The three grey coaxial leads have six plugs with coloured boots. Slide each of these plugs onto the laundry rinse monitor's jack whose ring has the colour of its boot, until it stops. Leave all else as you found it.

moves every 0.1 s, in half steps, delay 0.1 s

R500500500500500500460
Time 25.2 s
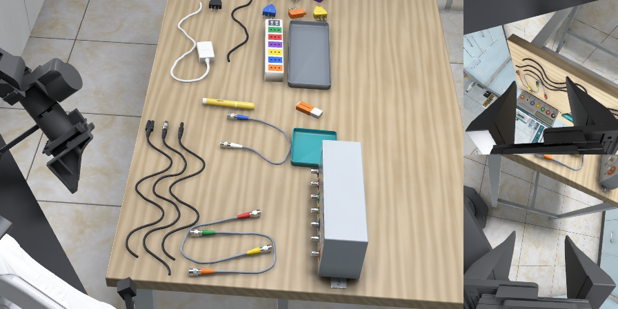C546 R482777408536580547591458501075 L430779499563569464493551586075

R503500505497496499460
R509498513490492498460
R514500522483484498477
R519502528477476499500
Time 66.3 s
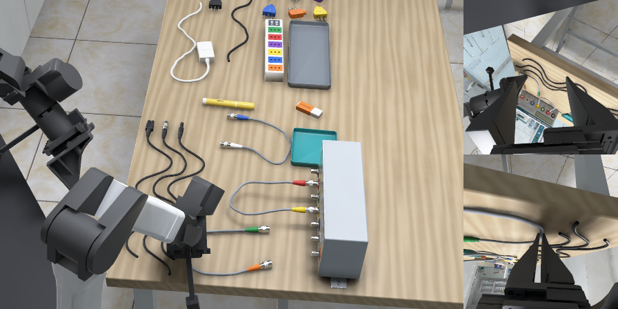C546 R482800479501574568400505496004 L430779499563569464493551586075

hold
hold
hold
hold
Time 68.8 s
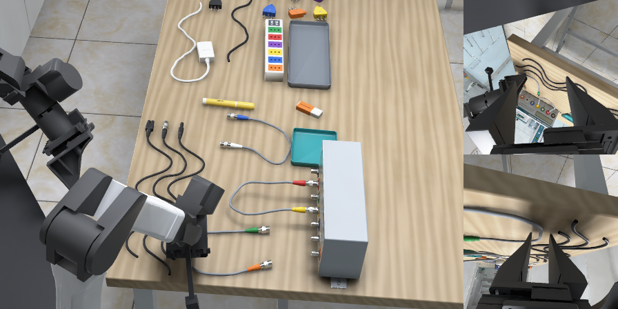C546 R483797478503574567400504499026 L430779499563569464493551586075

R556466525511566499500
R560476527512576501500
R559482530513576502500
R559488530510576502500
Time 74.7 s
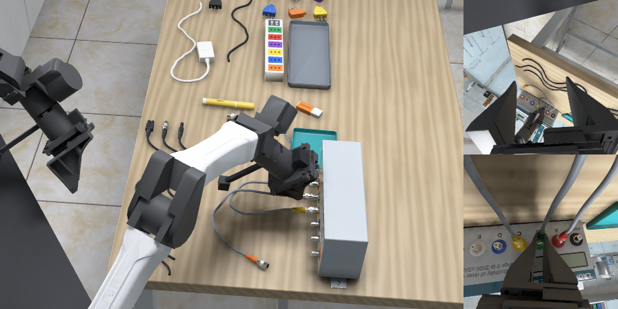C546 R540789507572569511508476597010 L430779499563569464493551586075

R535484488503508489500
R563470478505516479500
R594452464506524469500
R635424442511538456500
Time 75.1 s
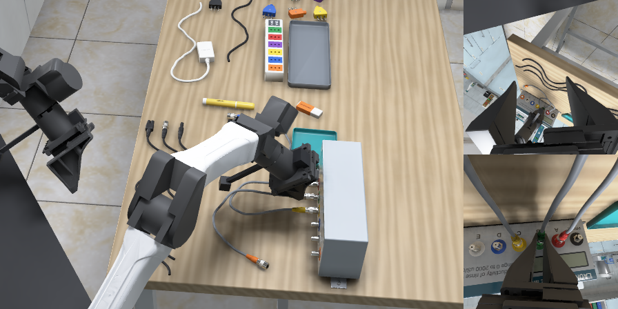C546 R541789507573568511508476597010 L430779499563569464493551586075

R678396417516554444500
R718368389520568431500
R744342367523580420500
R743338365525580419500
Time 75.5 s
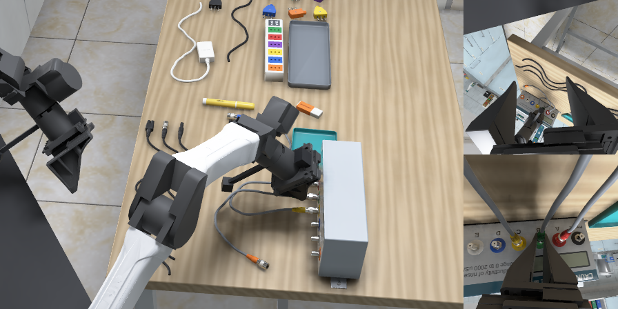C546 R544789505575566509510476597010 L430779499563569464493551586075

R732342370525576423500
R699368397524562433500
R662400426519548449500
R619430451514532463500
R573460475509518479500
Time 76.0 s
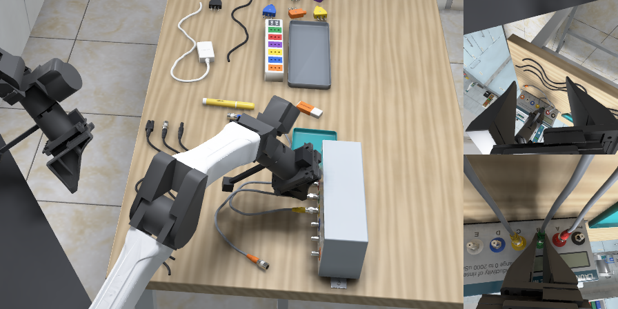C546 R543789506573567510509477597010 L430779499563569464493551586075

R524490494504504495500
R484512508501494506500
R485510506
R497506499501498502500
R501506497
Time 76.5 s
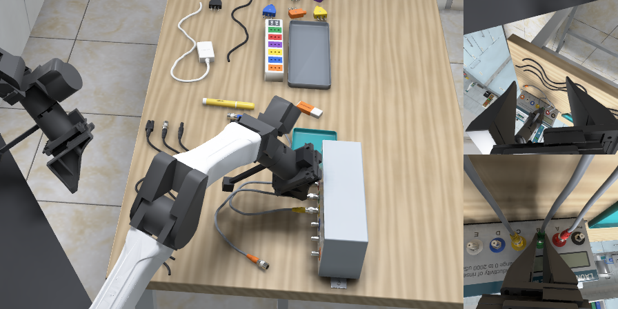C546 R542789507572568512507476597010 L430779499563569464493551586075

hold
hold
R500506500499498503516
hold
R500504500
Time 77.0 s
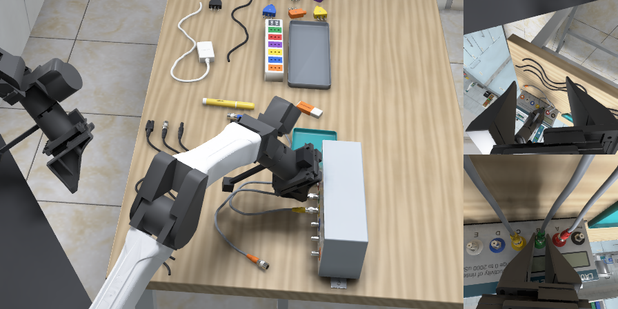C546 R541789507572568512507476597026 L430779499563569464493551586075

hold
R496494493501502502500
R485472485498504501500
R470462460496512502500
R449466434492520502500
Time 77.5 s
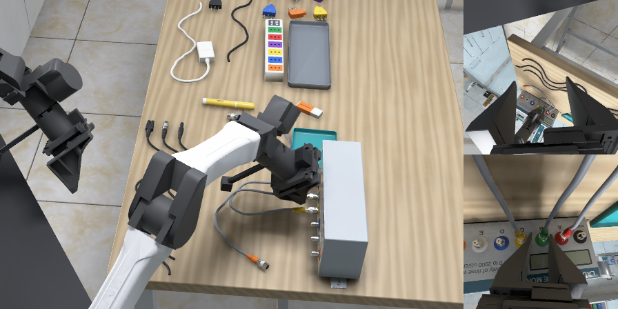C546 R539786504572569508510478597026 L430779499563569464493551586075

R429476418490528503500
R421484415489530501500
R420492413489532501500
R422502403488534502500
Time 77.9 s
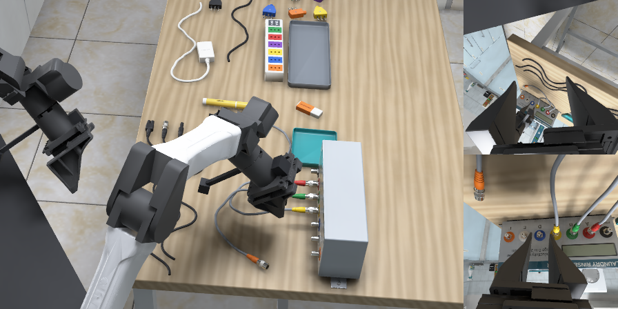C546 R523784486569571487532487594026 L430779499563569464493551586075

R434520413490530503500
R454538438494522501500
R473548467497514499500
R488544486
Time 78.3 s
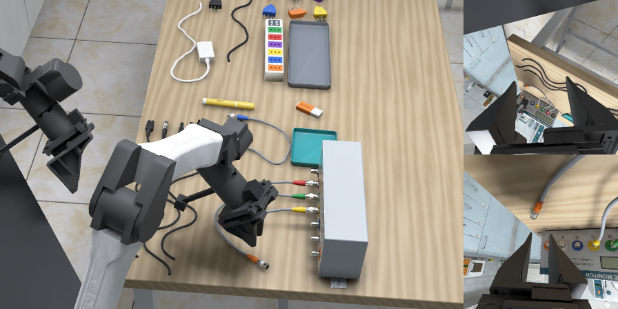C546 R514791476565571474544491589026 L430779499563569464493551586075

R497532495499502498500
hold
hold
hold
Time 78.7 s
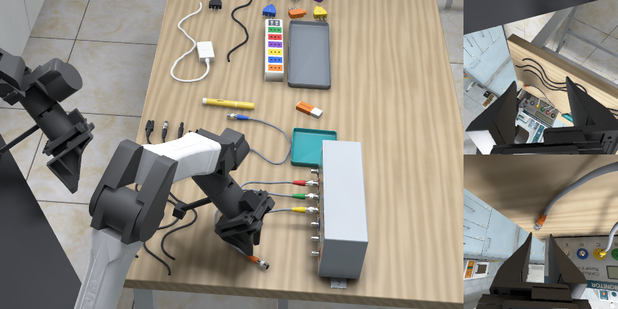C546 R515794476566571475545490589026 L430779499563569464493551586075

R503522494496500502504
R508532489496500505500
R508540489
R511536490
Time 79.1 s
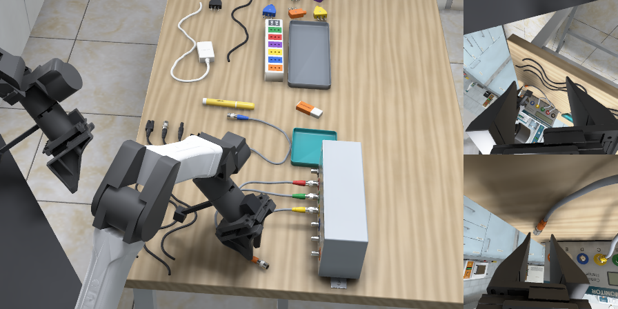C546 R516798475565572474545492589030 L430779499563569464493551586075

R510530493
R506524494
R503518496
hold
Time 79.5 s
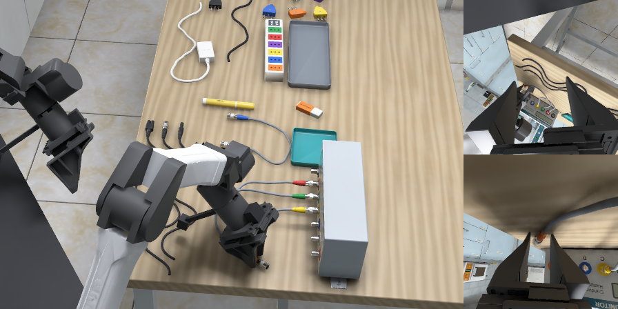C546 R517801474565571474545492589030 L430779499563569464493551586075

hold
R500512496498500501470
hold
hold
hold
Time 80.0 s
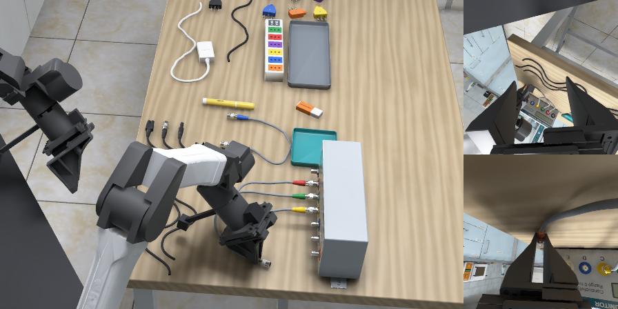C546 R517801474565571474545492589010 L430779499563569464493551586075

R501498497499498503500
R502470499501496502500
R513448500501484502500
R534434500500464500500
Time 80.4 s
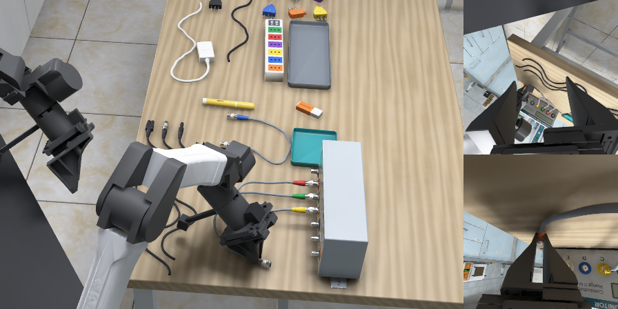C546 R517799474565572475543493590010 L430779499563569464493551586075

R551444498499452498500
R559466496499450498500
R556488495497460499500
R548500493498476501500
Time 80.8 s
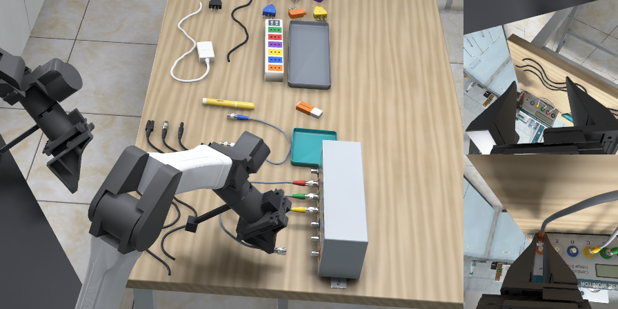C546 R528791473570571496512494599010 L430779499563569464493551586075

R533500494
hold
hold
hold
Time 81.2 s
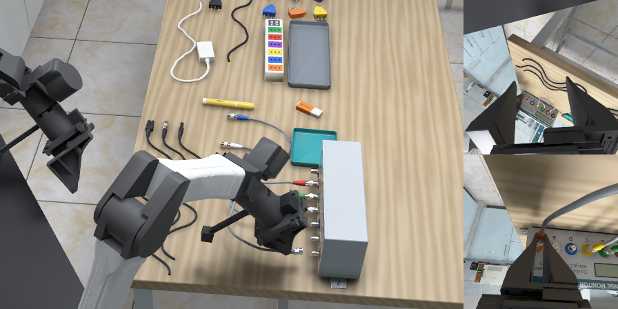C546 R532790472570571498508494599010 L430779499563569464493551586075

R510502497
R515502494
R519502492
R518500495
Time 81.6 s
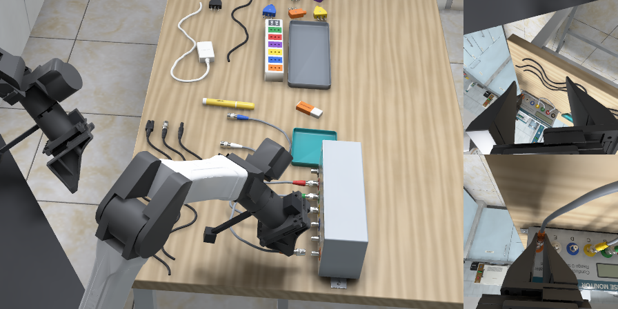C546 R534791471570572498509494599010 L430779499563569464493551586075

R517498498499500498500
R521496500
R527490499502504495500
R533484498503506489500
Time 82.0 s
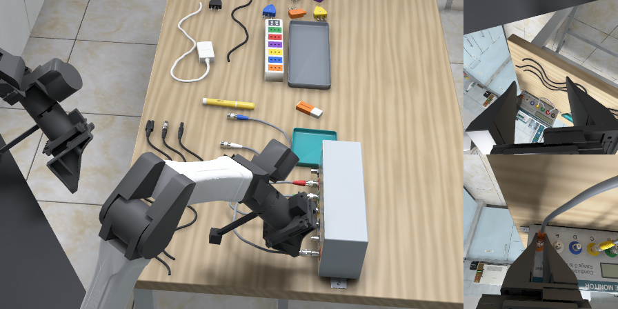C546 R537790471570571497509494599010 L430779499563569464493551586075

R529482498505506488500
R527484499
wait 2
R554464496509512482500
R586442491513520473500
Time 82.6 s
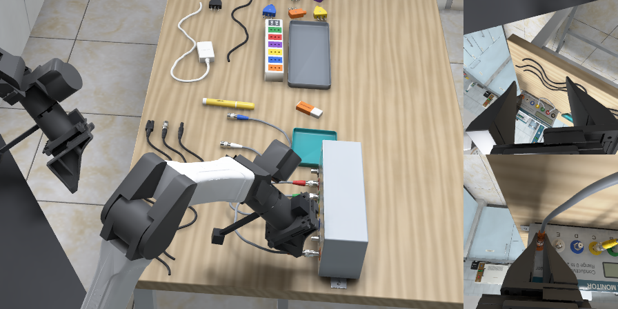C546 R538790471571570497510494599010 L430779499563569464493551586075

R621410481518530457500
R660376470525540439500
R695340454533552421500
R720308440537560408500
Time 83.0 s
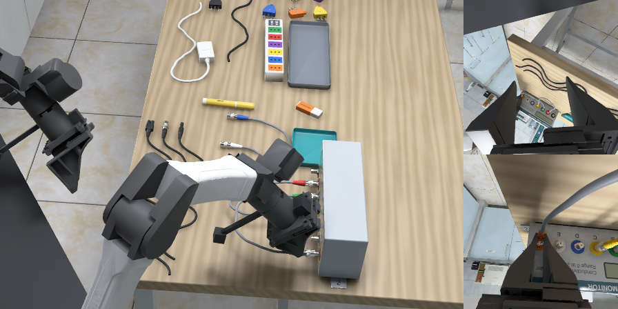C546 R540789470571570496511495599010 L430779499563569464493551586075

R717306440536562406500
R707312443536560409500
R679344457534550423500
R645382475527538440500
R609418488521526457500
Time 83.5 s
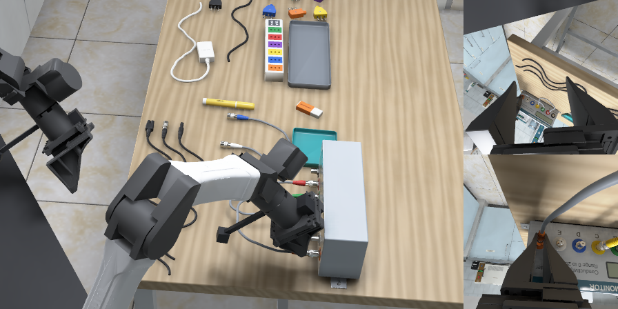C546 R541789470570571496511495599010 L430779499563569464493551586075

R569450498513514477500
R527480504507504496500
R492506506502496508500
hold
R504500503501500502500
R507498501
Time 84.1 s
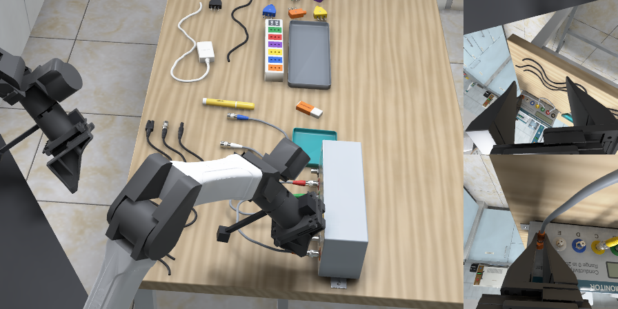C546 R539790471568573497509495599010 L430779499563569464493551586075

hold
hold
R505500502502500499516 L521498514504502500460
R504494503 L545498530508506498460
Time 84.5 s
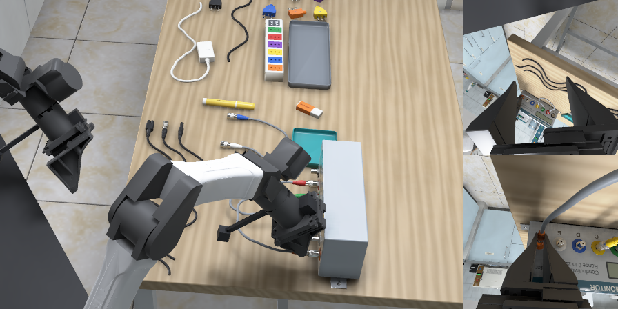C546 R539790471568573497509495599021 L431779500563569465493550586062

R499472503502498499500 L574498549515508499464
R490444498501496497500 L590500563520510499500
R473416492498484496500 L596504571523510501500
R454404486497468495500 L594508575522510504500
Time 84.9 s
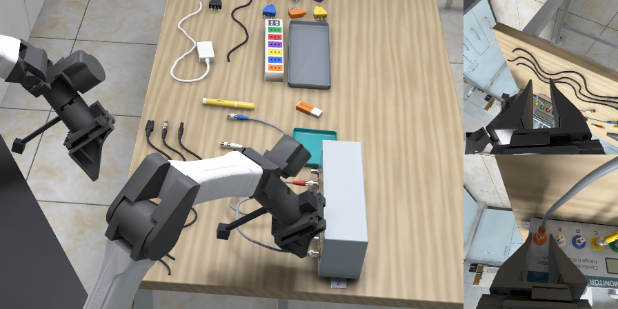C546 R538784471568573498507496600026 L444779509562572468499542591026

R439416483499452494500 L595508577523510506500
R431442480499442494500 L599506581525510505500
R428478479499438494500 L598506579527510504500
R426504480497436495500 L595506577524510503500
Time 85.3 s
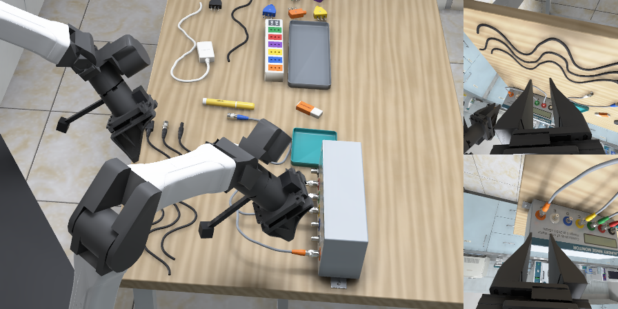C546 R525769467568570523471497596026 L466780526559577477506524597026

R431516480497440495500 L594508575524510503500
R438514485498446496500 L596510574523510501500
R454508490500460496500 L597510573523510501500
R471504493501474497500 L594508570522510502500
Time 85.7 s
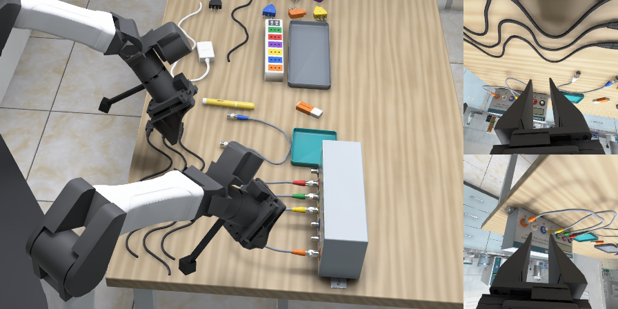C546 R514772464559569542442500581026 L482780538558580484512511599026

R486502494501486497500 L593506569521510500500
L584508564519510501500
L567508555517508502500
R501500497 L554510546513508502500
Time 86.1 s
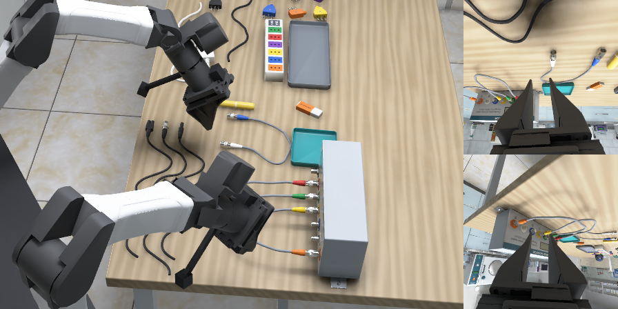C546 R512773463556569547435501576026 L501780551559581492520496598026

L531524529508504502500
L514536518
L502530508502500504500
hold
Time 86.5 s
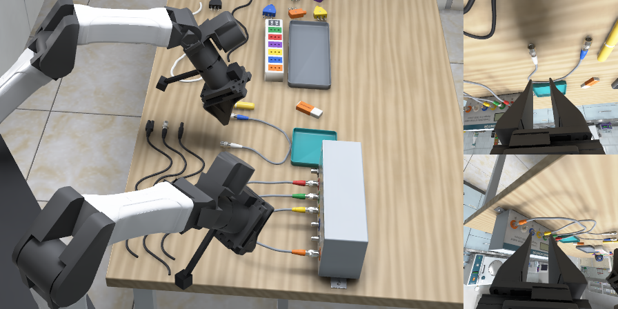C546 R512773463556569547435501576026 L505785554557582493522493597026

L499504507
hold
L502508504
L507520496
L513532491500496500500
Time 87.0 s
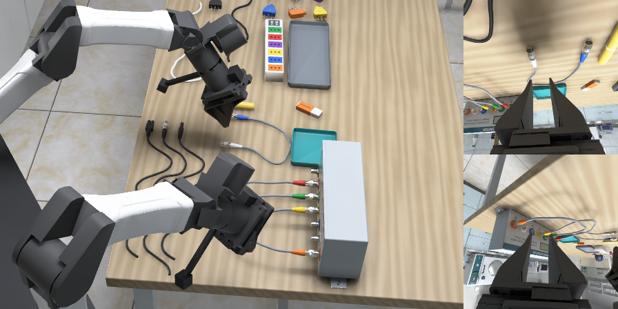C546 R512773463556569547435501576026 L506786554557582493522493597026

L518544483
L520554478500496500500
L522558477501496502500
L521556480
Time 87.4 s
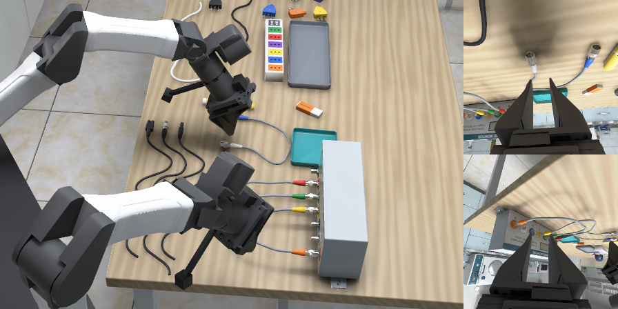C546 R512773463556569547435501576026 L510794551558581495519492598026

L513546486499498503500
L509534495
L506518499
hold
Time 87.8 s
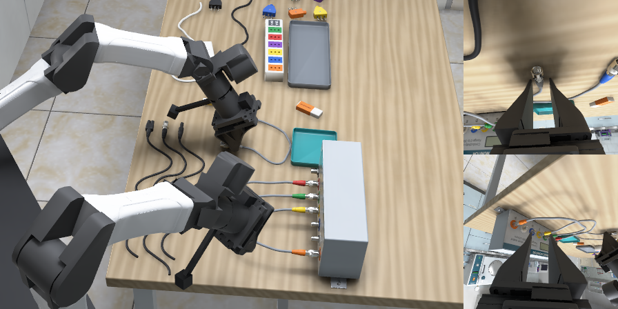C546 R512773463556569547435501576026 L511800549558582495518493598026

hold
L502512499500500500474
L502512499
hold
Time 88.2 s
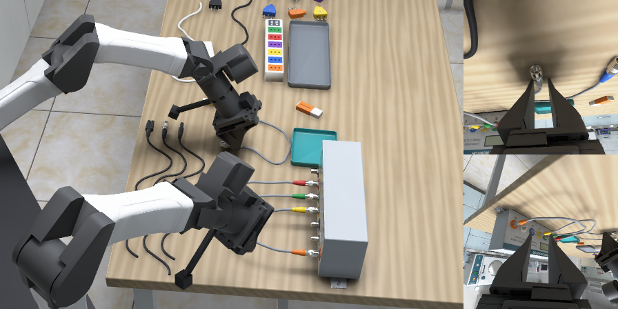C546 R512773463556569547435501576026 L512799550559581495518493598010

hold
L498508496
L497482495500504500500
L496452493500514500500
L486432487503538501500
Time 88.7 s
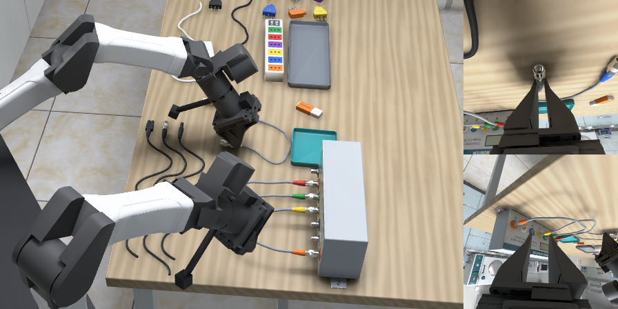C546 R512773463556569547435501576026 L511796549557582492524493597010

L476426481506564499500
L469452489507580501500
L466482500508586502500
L464504512508584502500
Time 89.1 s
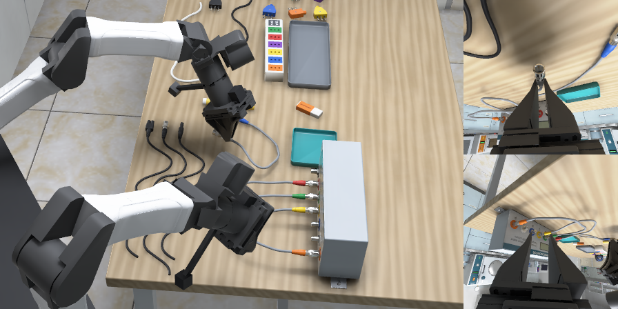C546 R512773463556569547435501576026 L505790547547584472564490576010

L457524518507580505500
L457546518504572507500
L460562514502560508500
L473562510501538506500
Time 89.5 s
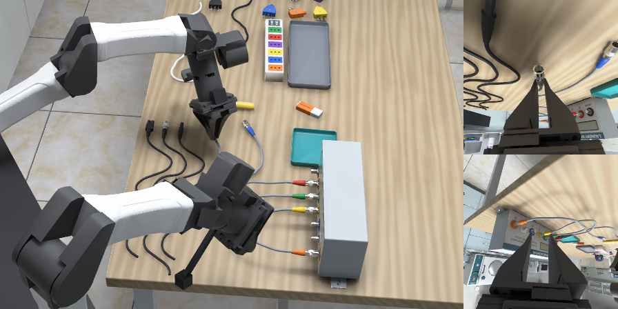C546 R512773463556569547435501576026 L498798551526587457593489534010

L488548504500518504500
L502520504
L498518505
hold
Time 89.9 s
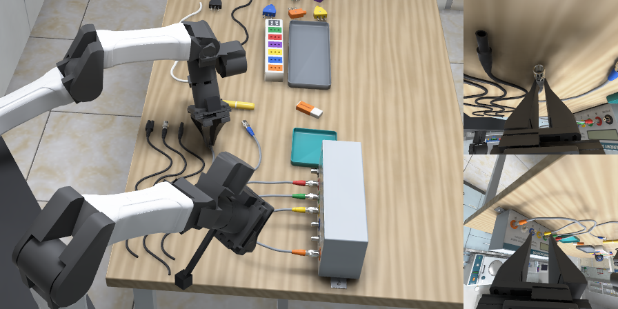C546 R512773463556569547435501576026 L497801551524587456595489530010

L496510502499502503500
hold
hold
L498504501500500500516
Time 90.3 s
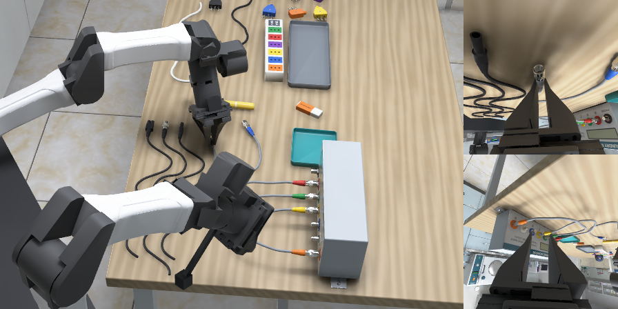C546 R512773463556569547435501576026 L497801551523587456595490529010

L498504501
L496504500499500503500
hold
L493500504499498503500
